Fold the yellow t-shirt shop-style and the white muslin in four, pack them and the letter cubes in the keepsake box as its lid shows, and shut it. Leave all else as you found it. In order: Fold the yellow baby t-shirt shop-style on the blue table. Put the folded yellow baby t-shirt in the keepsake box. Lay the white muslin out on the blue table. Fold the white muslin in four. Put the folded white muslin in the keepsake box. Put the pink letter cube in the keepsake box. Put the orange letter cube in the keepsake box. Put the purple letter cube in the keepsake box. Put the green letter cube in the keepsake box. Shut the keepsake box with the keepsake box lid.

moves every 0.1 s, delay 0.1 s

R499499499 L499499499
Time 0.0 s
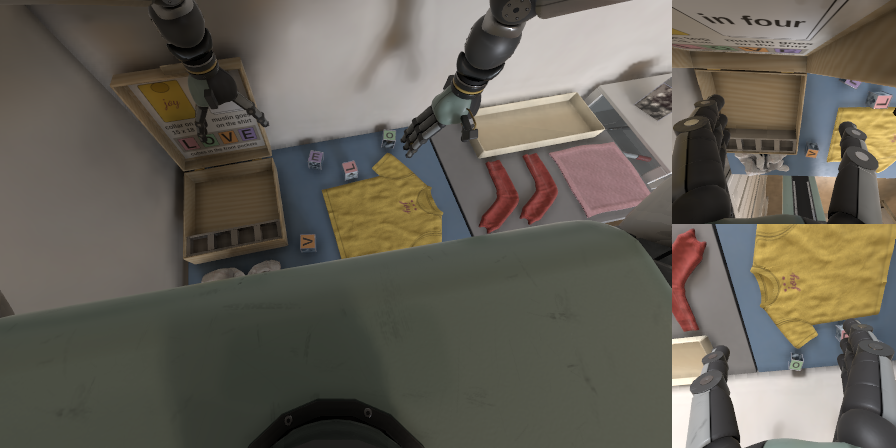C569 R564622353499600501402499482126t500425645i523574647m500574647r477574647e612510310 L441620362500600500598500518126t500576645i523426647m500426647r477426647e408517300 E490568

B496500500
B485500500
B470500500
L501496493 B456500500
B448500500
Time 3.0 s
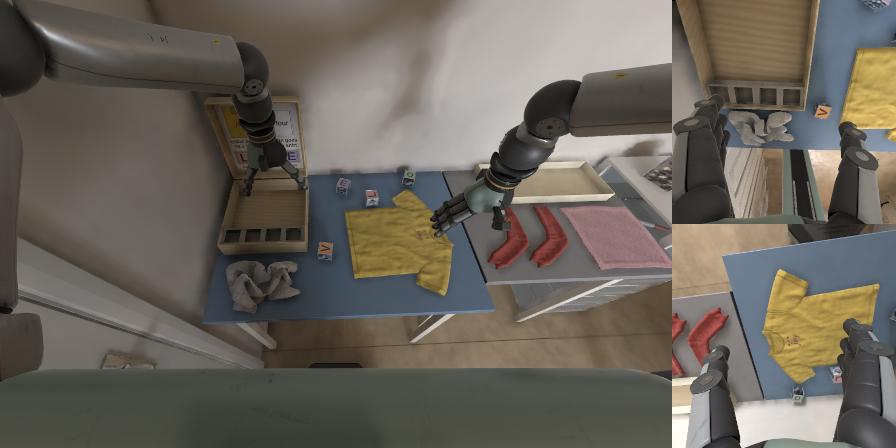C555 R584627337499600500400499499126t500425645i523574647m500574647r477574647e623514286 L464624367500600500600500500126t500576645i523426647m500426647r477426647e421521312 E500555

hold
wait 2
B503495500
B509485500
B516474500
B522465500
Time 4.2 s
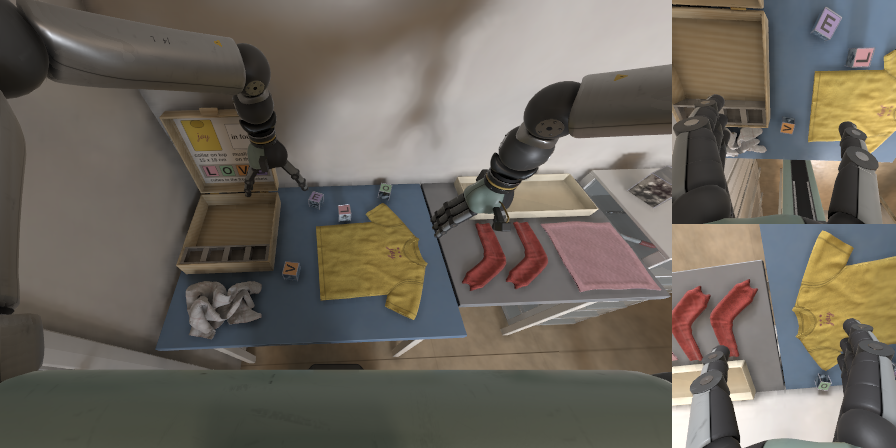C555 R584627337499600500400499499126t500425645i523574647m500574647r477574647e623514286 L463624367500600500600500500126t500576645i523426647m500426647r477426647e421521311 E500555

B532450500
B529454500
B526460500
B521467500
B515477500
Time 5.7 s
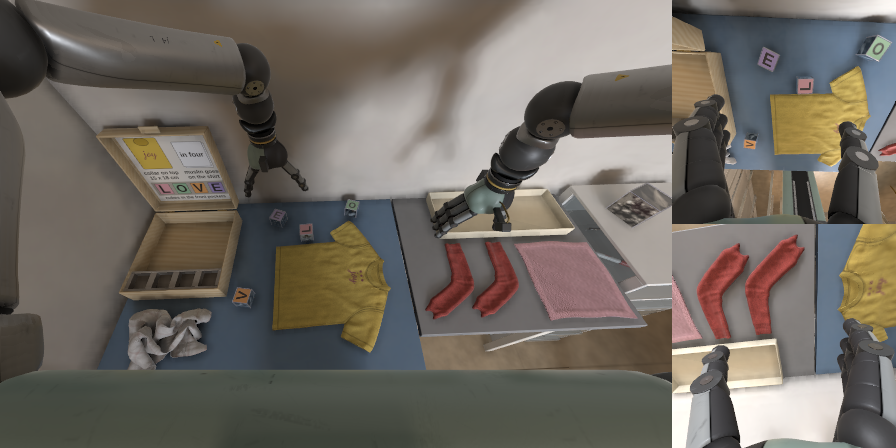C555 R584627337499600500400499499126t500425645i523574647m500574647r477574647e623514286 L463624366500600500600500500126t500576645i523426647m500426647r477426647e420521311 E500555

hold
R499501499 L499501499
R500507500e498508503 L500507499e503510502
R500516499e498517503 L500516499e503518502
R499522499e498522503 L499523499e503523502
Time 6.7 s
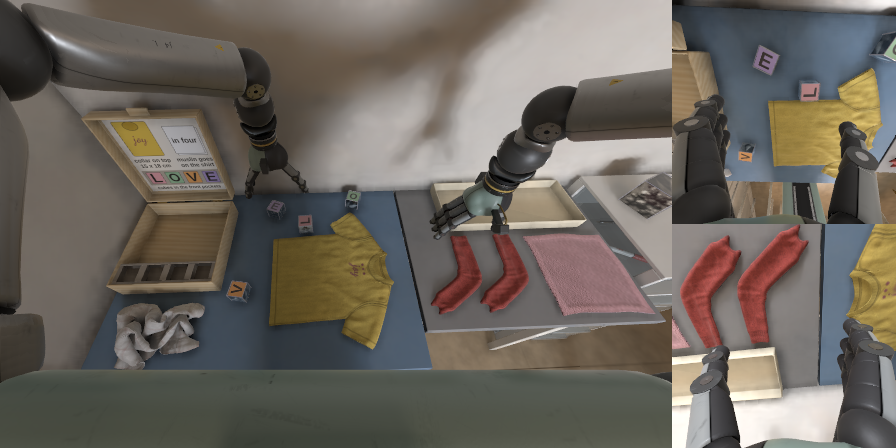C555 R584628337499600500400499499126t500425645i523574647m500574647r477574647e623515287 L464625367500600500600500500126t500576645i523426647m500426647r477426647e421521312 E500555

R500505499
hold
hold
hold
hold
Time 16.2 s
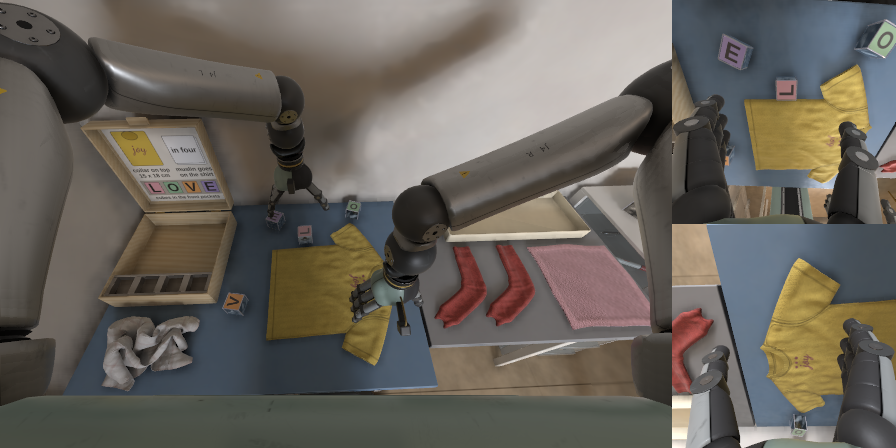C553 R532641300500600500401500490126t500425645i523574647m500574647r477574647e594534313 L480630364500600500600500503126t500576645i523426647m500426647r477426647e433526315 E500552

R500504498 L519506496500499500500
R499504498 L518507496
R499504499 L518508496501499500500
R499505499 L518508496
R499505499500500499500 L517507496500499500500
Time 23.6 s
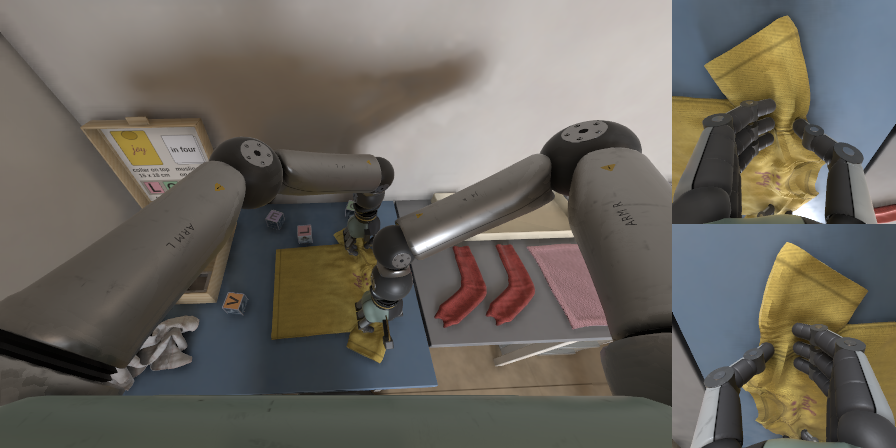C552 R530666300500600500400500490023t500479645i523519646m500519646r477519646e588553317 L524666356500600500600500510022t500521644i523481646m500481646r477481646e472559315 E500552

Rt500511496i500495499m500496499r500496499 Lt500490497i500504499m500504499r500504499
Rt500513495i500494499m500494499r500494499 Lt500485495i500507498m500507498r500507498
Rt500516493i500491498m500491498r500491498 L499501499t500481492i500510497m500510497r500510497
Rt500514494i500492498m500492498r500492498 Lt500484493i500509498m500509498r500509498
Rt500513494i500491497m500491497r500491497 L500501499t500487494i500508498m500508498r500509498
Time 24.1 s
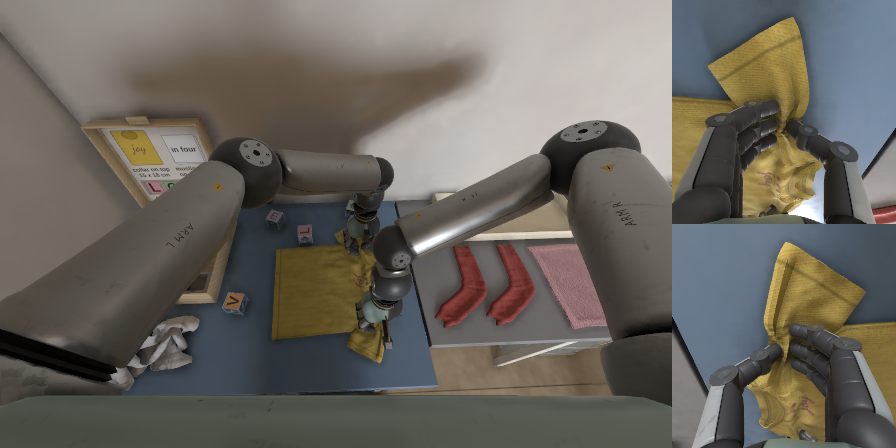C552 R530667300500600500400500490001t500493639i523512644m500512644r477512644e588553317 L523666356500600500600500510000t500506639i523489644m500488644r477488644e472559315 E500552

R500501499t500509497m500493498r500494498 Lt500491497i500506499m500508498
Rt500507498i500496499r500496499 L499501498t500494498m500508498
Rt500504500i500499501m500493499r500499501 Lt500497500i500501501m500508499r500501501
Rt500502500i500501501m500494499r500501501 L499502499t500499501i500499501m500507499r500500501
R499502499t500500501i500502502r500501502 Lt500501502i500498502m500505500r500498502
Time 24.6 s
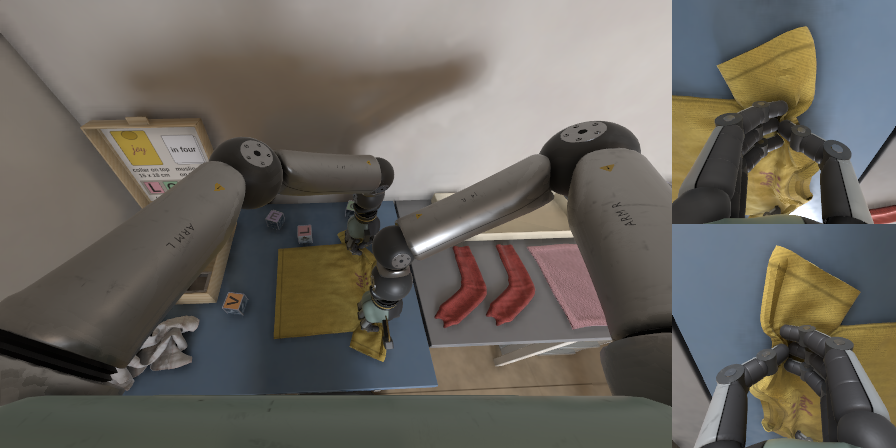C552 R530667300500600500400500490000t500496640i523505643m500512645r477506643e588553317 L524666356500600500600500510000t500503640i523494643m500488645r477494644e472559315 E500552

Rt500502500i500500501m500494499r500500501 L499503498t500499501i500500501m500506499r500500501
Rm500494499 Lt500498500
R500501499t500510495i500495498m500491497r500495498 L500502499t500491496i500505499m500508498r500505499
Rt500514492i500493497m500488496r500493497 Lt500485492i500507497m500511496r500508497
R501502499t500514492 Li500507497m500512496
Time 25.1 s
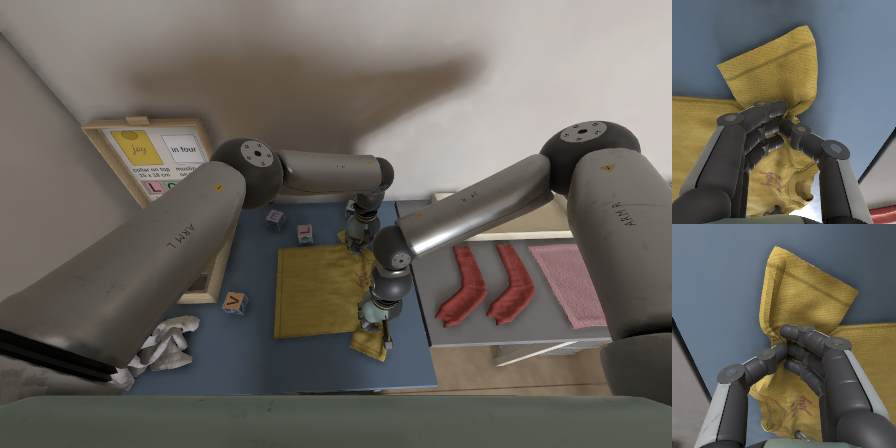C552 R530667300500600500400500490000t500499639i523501642m500510645r477503643e588554317 L524666356500600500600500510000t500501640i523498643m500490645r477497644e472559315 E500552

Rm500488496r500495498 Lt500487492i500506497m500512496r500507497
Rt500511494i500497500 L499502498i500504499m500514496
Lt500488493m500514495
Rr500497499
Rm500486495
Rt500512493 Lt500487493i500502499m500515495
Ri500499499r500497499 Lr500503499
hold
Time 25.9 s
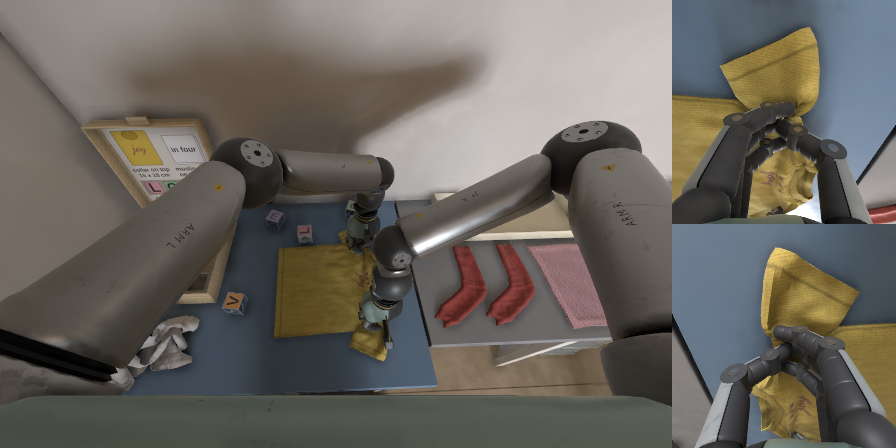C552 R530666300500600500400500490000t500500639i523498642m500511646r477500642e588553317 L524666356500600500600500509000t500499640i523503641m500489646r477501642e472559315 E500552

R499498499 L498498498
R499490499 L498491498t500487492r500503499
R498483499i500499500m500485495 L497484498m500517494
R497480498t500511494 L497480497i500502500r500503499
R497480498r500497499 L497479497t500488493m500518493
R497481499i500499500m500484494 L497480497
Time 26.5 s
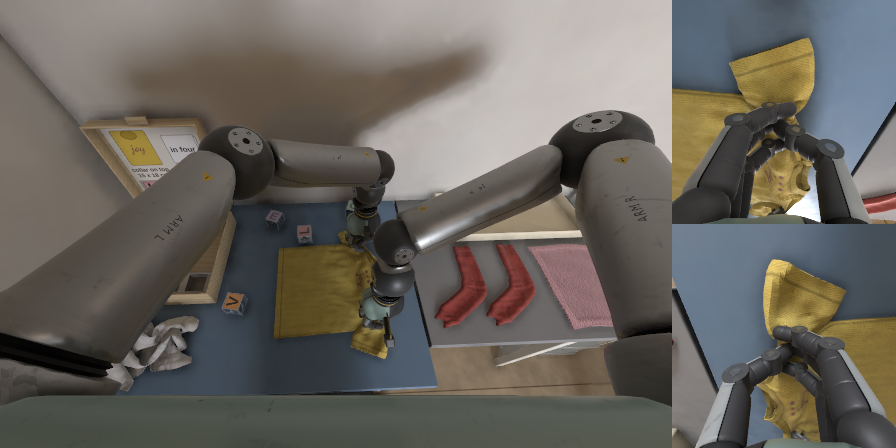C553 R529659300500600500400500490000t500502639i523497641m500511647r477499642e588548316 L523659355500600500600500509000t500497639i523504641m500488648r477503642e468553316 E500552

R497481499t500511493i500498499 L496481498m500519492
R497481499t500511493m500483493 L496482498i500501500
R496482498t500512493i500498500e498485499 L496481498r500502500
R495481498r500497499e497485499 L496481498t500488493
R495481498e499486499 L495481498i500501500m500520492
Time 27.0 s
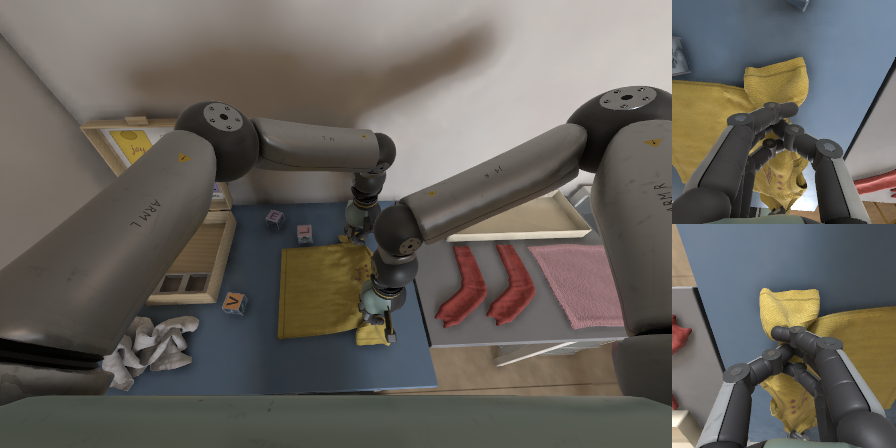C553 R527648300500600500400500490000t500502640i523495641m500512647r477497642e588540316 L521648355500600500600500510000t500496639i523506641m500488648r477505642e464545317 E500552

R495481498m500482493e500487499 L495481497r500502499
R494482498t500512493i500499500e498487499 L495481498t500488492
R494482498 L494481498i500501500m500521492
R495486498m500480492r500499500 L495485498r500501500
R497493498i500499499r500499500 Lm500521491
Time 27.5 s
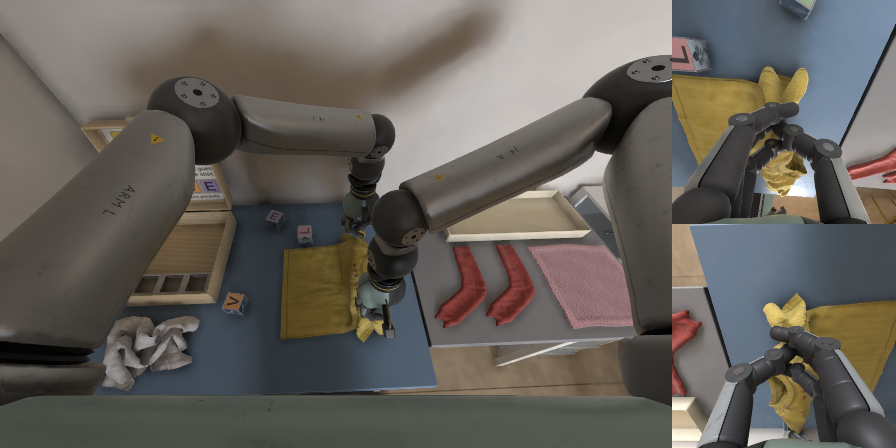C553 R525640299500600500401500490000t500505639i523494641m500513648r477495641e587533315 L519640354500600500600500509000t500496640i523507641m500487649r477506641e460539317 E500552

R499498499r500499500 Lt500488492m500522491
Rt500511493r500499500 Li500501500r500501500
Ri500499500r500499500
L499499498t500489493
Rt500509495i500501501m500480492r500500501 Lt500506504i500491504m500512496r500491504
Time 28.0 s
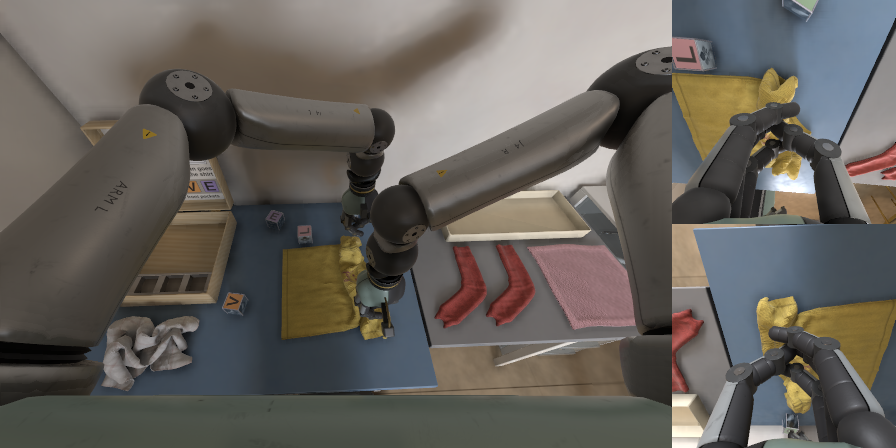C553 R525639299500600500401500490000t500505639i523493641m500513649r477494641e587533315 L519639354500600500600500509000t500494639i523508641m500487649r477507641e460539317 E500552

Rt500502499i500504503m500485495r500504503 Lt500510505i500489505m500510497r500489505
Rt500496502i500507504m500489497r500507504 Lt500510505i500489505m500509497r500490505
Rt500491504i500509505m500492498r500509504 Lt500508504
Rt500491503i500507503m500493498 Lt500505502i500498501r500498501
Rt500494502 Lt500502500
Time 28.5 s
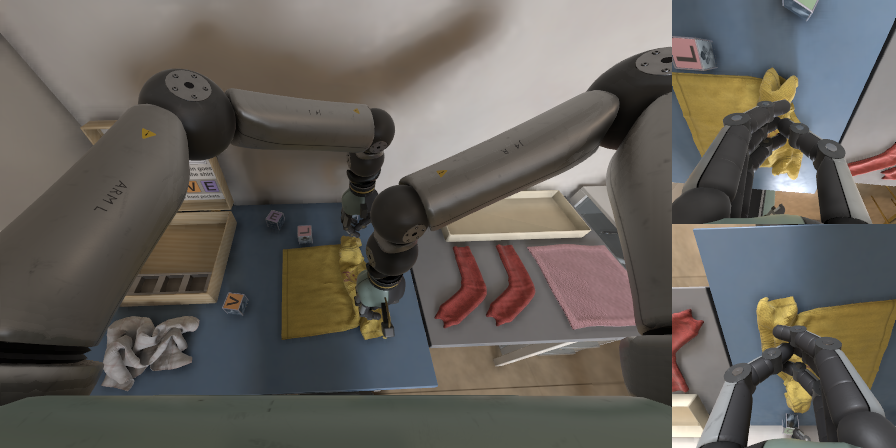C553 R525639299500600500401500490000t500498642i523501646m500511649r477502645e587533315 L519639354500600500600500509000t500505644i523496647m500491649r477497646e460539317 E500552

Rt500497501i500501501r500501501
Ri500499500m500495498 Lr500501500
Ri500499500 Lt500499500i500501500m500505498
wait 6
Rt500496501i500503500m500499499r500503500 Lt500503500i500497500m500502498r500497500
Rt500481503i500518502m500513500r500518502 Lt500518502i500482502m500488500r500482502
Rt500463503i500536502m500526501r500535502 Lt500531502i500465501m500470500r500465501
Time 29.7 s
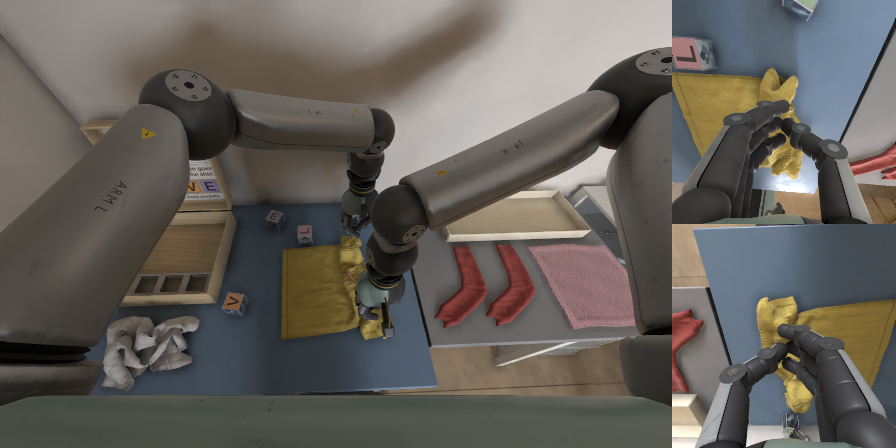C553 R525639299500600500401500490001t500492644i523506647m500511648r477507647e587533315 L519639354500600500600500509001t500508644i523493647m500490648r477494647e460539317 E500552

Rt500461501i500539500m500530500r500538500 Lt500540501i500462500m500465500r500462500
Rt500470499 Lt500531499m500474499
Ri500515498m500517497r500515498 Lt500519498i500485498m500485498r500485498
Rm500510498
Lm500498499
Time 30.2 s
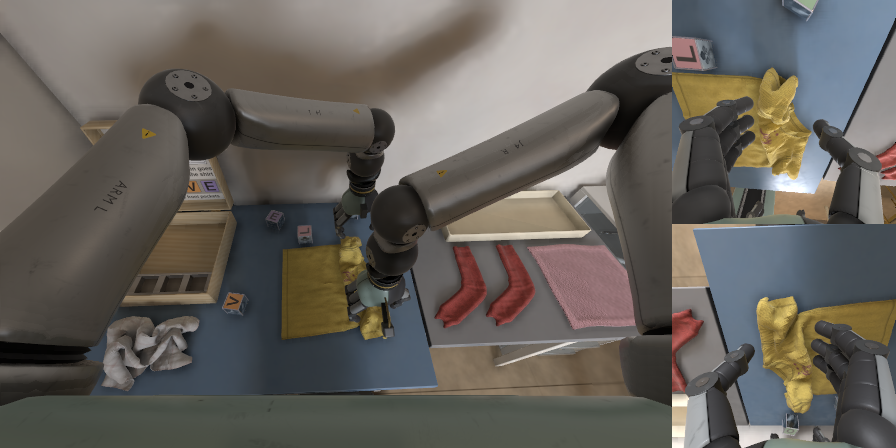C553 R525639299500600500401500490074t500453645i523545647m500545647r477545647e587533315 L519639354500600500600500509075t500547645i523455647m500454647r477456646e460539317 E500552

Lt500501500
Rt500500501m500500499 Lr500499500
hold
Rt500501500
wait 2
Rt500499501i500503500m500501501r500502500
Rt500492502i500516500m500508502r500516500
Rt500482502i500531497m500518502r500533497
Rt500478501i500542490m500523500r500540492
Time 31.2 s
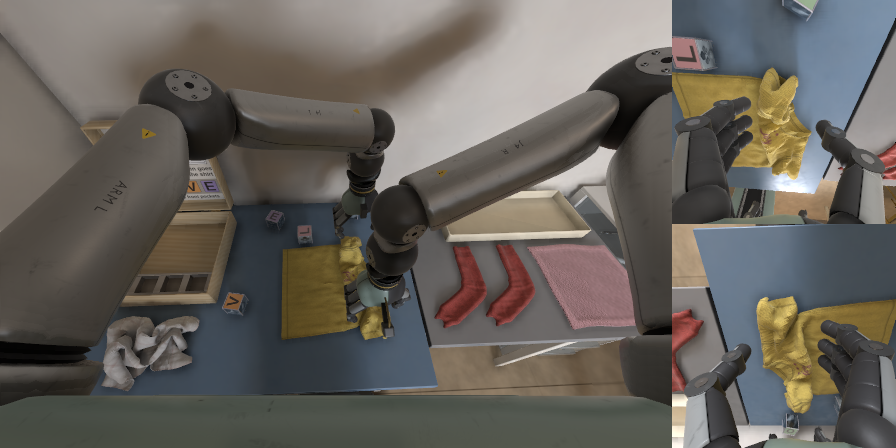C553 R525639299500600500401500490089t500446647i523560647m500553648r477560647e587533315 L519639354500600500600500509075t500547645i523455646m500455647r477455646e460539317 E500552

Rt500481499i500536488m500521498r500541483
Rt500487499i500524488r500526486
Rt500492499i500512492r500516489
Rt500495499i500509493
hold
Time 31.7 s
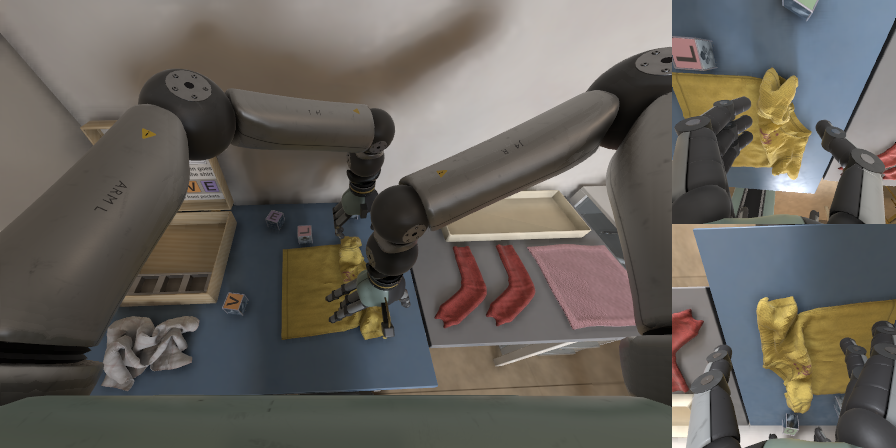C553 R525639299500600500401500490126t500426646i523599632m500574646r477602630e587533315 L519639354500600500600500509075t500547645i523455646m500455647r477455646e460539317 E500552

R494499498t500502499m500496500 L494499498t500497500i500503500m500503500r500503500
R484499497t500506499m500493500 L484499497t500493500i500505500m500505500r500505500
R476500496t500509499m500490500 L477500496t500495500i500505500r500505500
R473501496t500510499m500490500 L474501496500499500500t500495500i500505500m500505500r500505500
R474501496500500501500t500509500m500490500 L475501496t500495500i500505500m500505500r500505500
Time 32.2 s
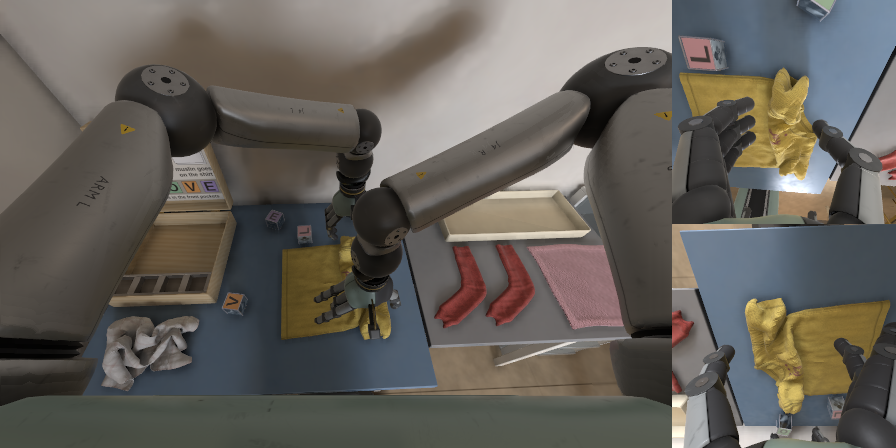C553 R517639298501600500400501490112t500434645i523603629m500563647r477603629e577534318 L511639353500600500599500510065t500542645i523460646m500460647r477459646e452538318 E500552

R476502496500499501500t500508500m500489500 L476501496i500505500m500505500r500505500
R478503496t500507500m500489500 L478502496500500501500t500498500i500501500m500501500r500501500
R479503496t500506500m500488500 L479502496t500491499i500505500m500505499r500505500
R479503496500500501500t500507500m500489500e479502501 L479503497t500498500i500501500m500501500r500501500
R479503497t500507500m500488500 L479504497t500494500i500503500m500504500r500503500
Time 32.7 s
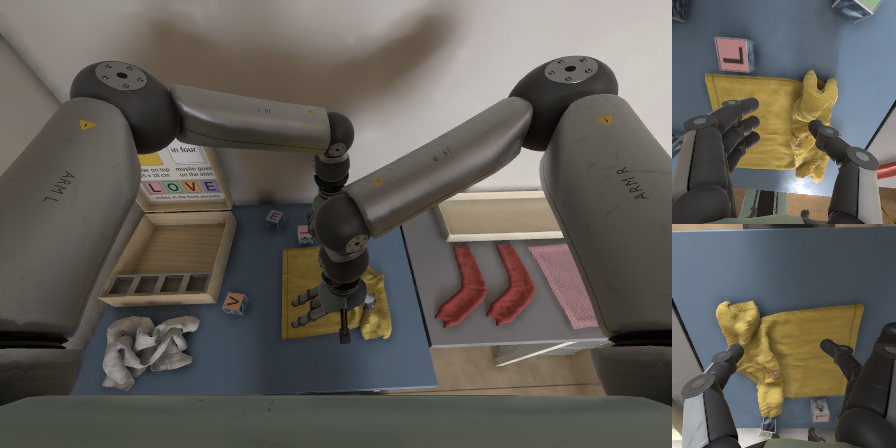C553 R504641296500600499401500489085t500444646i523603629m500547647r477603629e565536319 L499641351499600500599501510053t500536645i523465646m500465646r477465646e441538318 E500552

R481504497t500508499m500489500 L480504496500499500500t500502500i500499500m500499500r500499500
R482504497501499501500t500509499m500495500 L482504497
R483504497t500509500m500495500 L484504497i500499500r500499500
R484505497t500509500 L484505497500500501500
R485506498t500509500 L484506498
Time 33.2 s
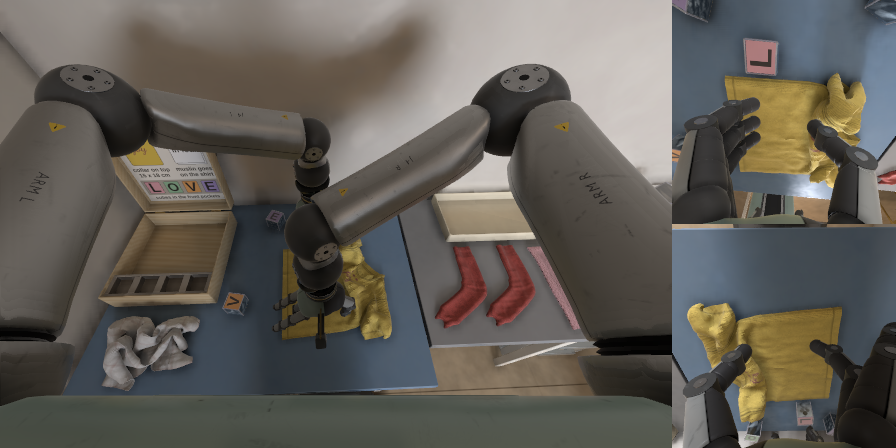C552 R494644295499600500401499488064t500455645i523603629m500537647r477603629e555539319 L489644350499600500599501511055t500537645i523464646m500464646r477464646e432538318 E500552

R486507498t500499500m500497500 L485507498
R487509498t500507499i500498502m500485497r500498502 L486508498
R488511497t500502500i500499500m500500499r500499500 L487511498
R488514497t500505500m500503500 L487514498
R488516498i500502498r500502498 L488516498
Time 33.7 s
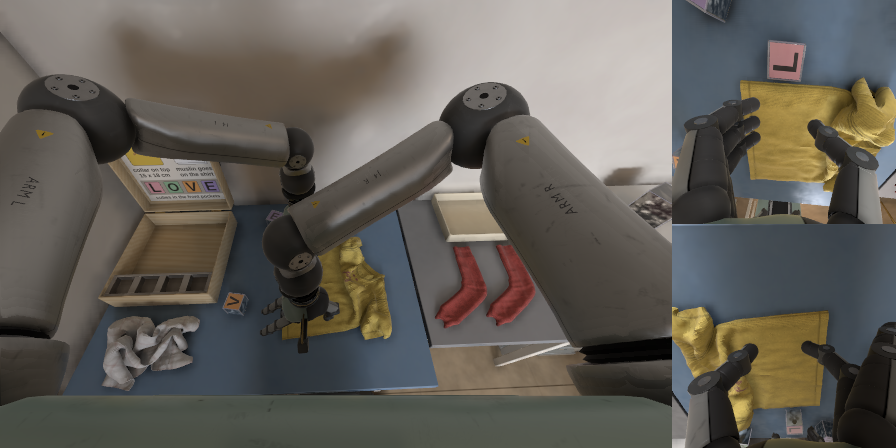C552 R486650294499600500401499488054t500461645i523599632m500533646r477599632e547544319 L480651350498600500599502511056t500537645i523464646m500464646r477464646e427541317 E500552

R489518498 L488518498
R490520498i500504496r500504496 L489519498
R490521498500500501500i500504497r500504496e489514498 L490521498
R492521498e490513497 L490521499
R494517498 L493517498
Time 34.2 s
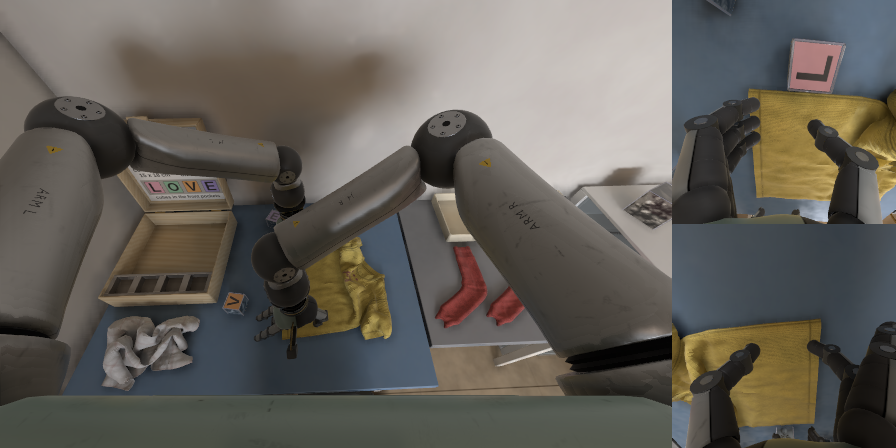C553 R481662293499600500401499489055t500462645i523602629m500535646r477600632e541552317 L474662349499600499599502511056t500537645i523464646m500464646r477464646e424548317 E500552

R498508499i500501499 L497507499
hold
L501499499
hold
hold
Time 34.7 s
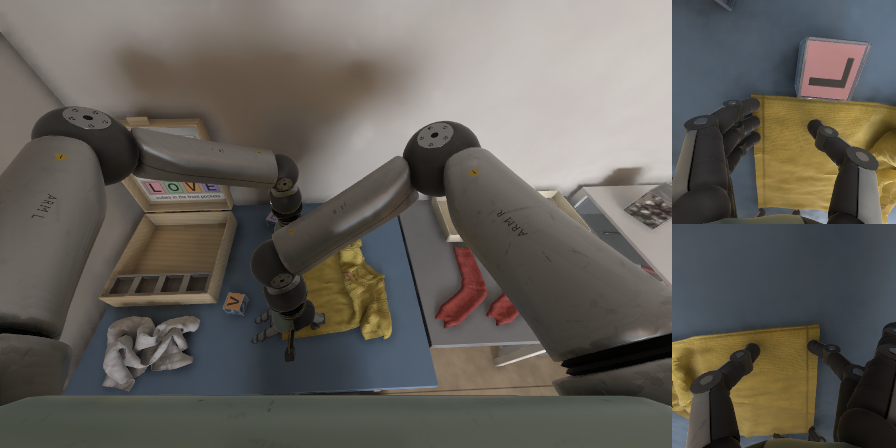C553 R480663294498600500401498489055t500462645i523603629m500535646r477600631e540554317 L474663349498600500599502511056t500537645i523464646m500464646r477464646e423549317 E500552

L501499499
R502500499 L502499499
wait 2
R501499499
L501499499
hold
R501502499 L502502498
R501506498 L502506498
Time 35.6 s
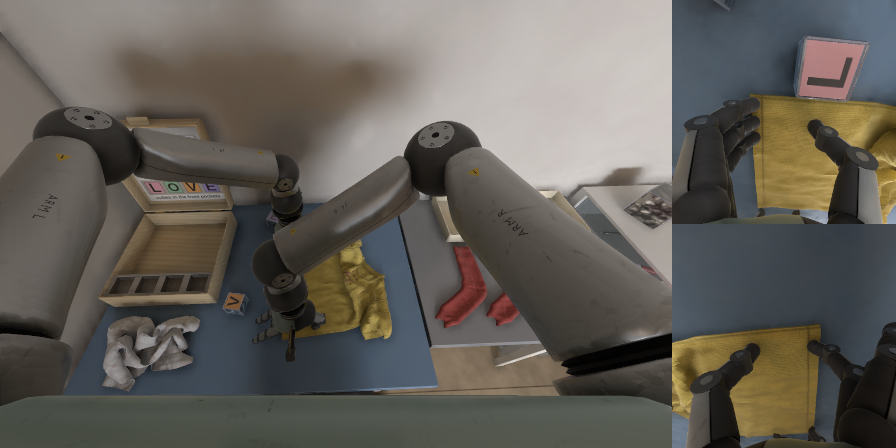C552 R481663294498600500401498489055t500462645i523603629m500535646r477600631e540554317 L474663349499600500599502511056t500537645i523464646m500464646r477464646e424550317 E500552

R501508498 L502508498
R500507498 L502507498
R500505498 L501505498
hold
R501502499 Lt500501501m500501500
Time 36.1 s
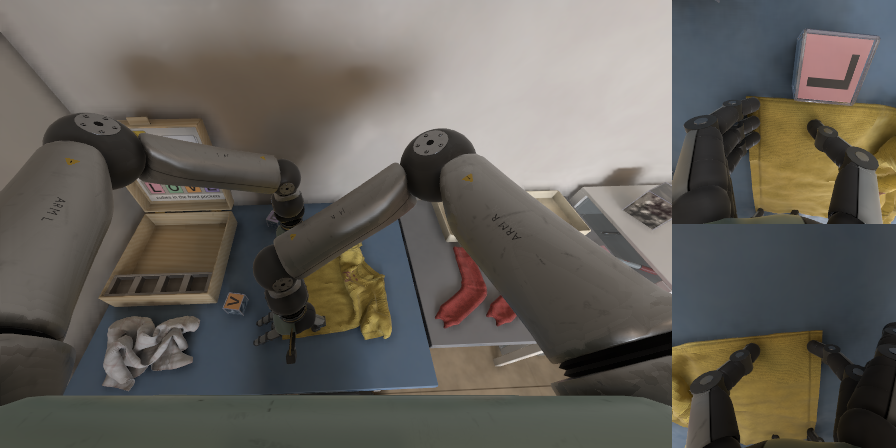C552 R480667293498600500401498489054t500462645i523603629m500535646r477600631e539556317 L475666349499600500599501511055t500537644i523464646m500464646r477464646e424552317 E500552

Rm500501501 L500502498
Lr500501500
Rm500502501
Rt500501500
hold
L501502498
Lm500501501
Rm500503501 Lt500502501
Rm500501501r500503498 L500502498t500500501
R501501499t500504500m500496500 Lt500496500i500504500m500504500r500504500
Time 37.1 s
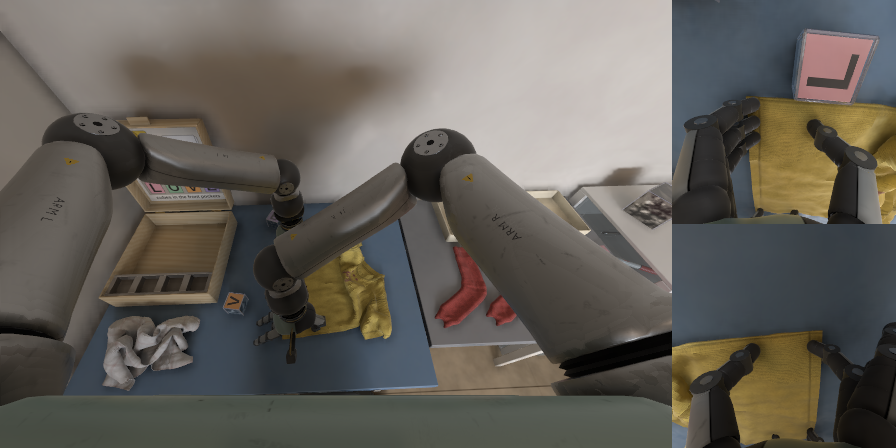C552 R480667293498600500401498489054t500463645i523603629m500535646r477600631e539556317 L475666349499600500599501511055t500536645i523464646m500464647r477464646e424551317 E500552

Rt500505500m500495500 L500501498t500495500i500505500m500506500r500505500
hold
Rt500502500m500497500 Li500501500m500501499r500501500
Rt500506499i500497503m500492499r500497502 Lt500493499i500502500m500503499r500503500
Rt500509498i500494505m500487497r500494505 L500502499t500490498i500504499m500504499r500505499
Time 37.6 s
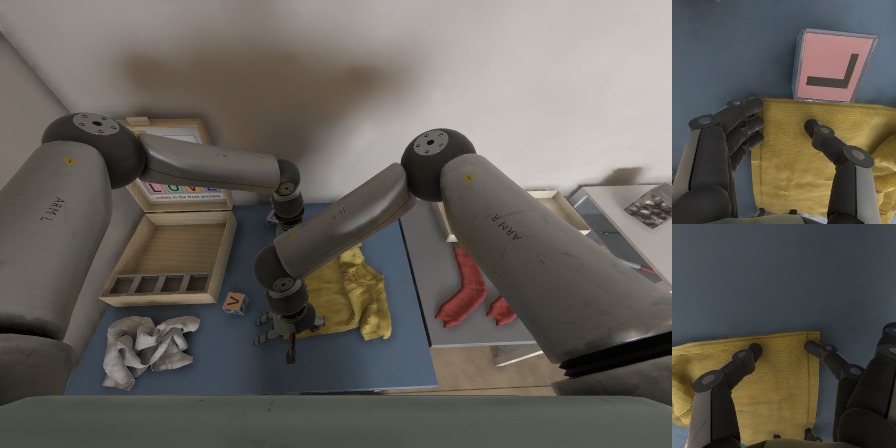C552 R480667293498600500401498489047t500466645i523603629m500530646r477602630e539556317 L475666349499600500599501511046t500532645i523468646m500469646r477469646e424551317 E500552

Rt500510498i500494505m500487497r500494505 Li500505499m500505499
Rt500509499i500494505m500489498r500494505 Lt500492498i500505499m500505499r500505499
Rt500508499i500494505m500492499r500494505 Lt500494499i500504500m500504500r500504500
R501501499t500507499i500494505m500494499r500493505 Lt500495499i500504500m500504500r500504500
Rt500507499i500493505m500494499r500493504 Lt500496500m500504500
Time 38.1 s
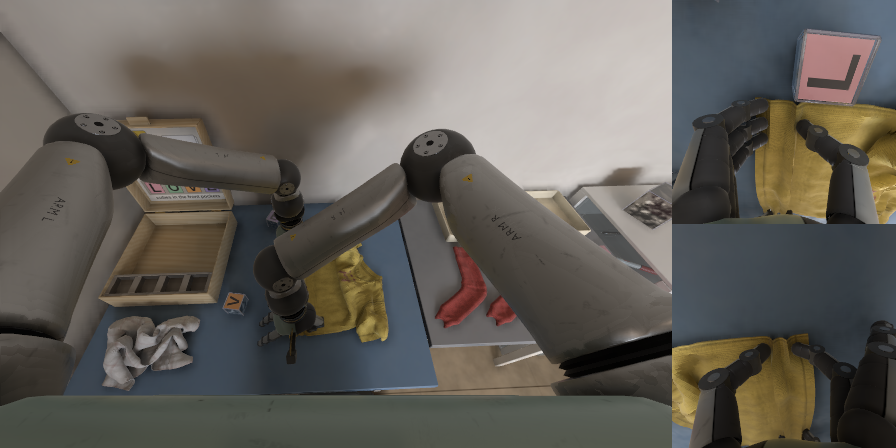C552 R481667293498600500401498489019t500477643i523594637m500515643r477593637e539557317 L475666349499600500599501511030t500522643i523475646m500475646r477475646e424552317 E500552

Rt500506499r500493504 L501501498t500496500i500503500m500504500r500503500
R500501500t500506500m500495500r500493504 Lt500496500i500503500r500503500
Ri500498501m500496500r500493504 Li500503500m500503500r500503500
Rt500504500i500498501m500496500r500493504 L500502499t500497500i500503500m500503500r500504500
R501501499i500497502m500498500r500494503 Lt500497500i500503500m500503500
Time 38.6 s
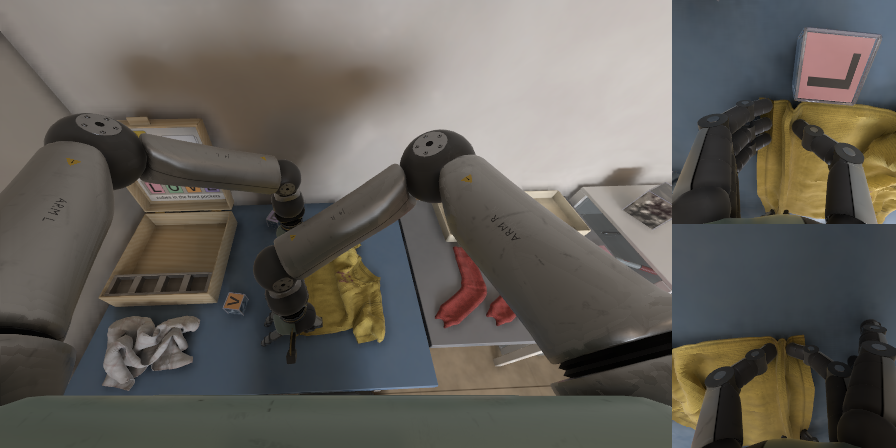C552 R480667293498600500401498489007t500484642i523587641m500509643r477581644e539557317 L475667349498600500599502511021t500518643i523479646m500479645r477479645e424552317 E500552

Rt500501501i500497502m500501501 Lt500497500i500503500m500503500r500503500
Ri500499500r500501499 Lt500497500i500503500m500503500r500503500
Rt500504500i500501499m500496499 L501501498t500497499m500503500
R500502499t500505499i500500499m500494498r500501499 Li500502500m500503500r500503500
Ri500497502r500499501 Lt500497499i500502500
